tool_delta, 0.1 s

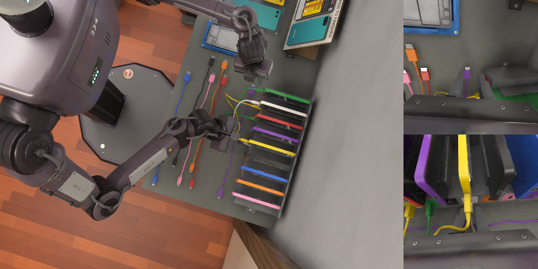R 126 1297 112, 65 74 -20, -30 0 -95, 17. L 168 1273 316, 17 97 -20, 93 -23 -30, 28. Base. Camera 1334, 0 99 10, 100 0 0

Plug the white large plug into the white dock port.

R501500499500500500506 L500501500500500500500
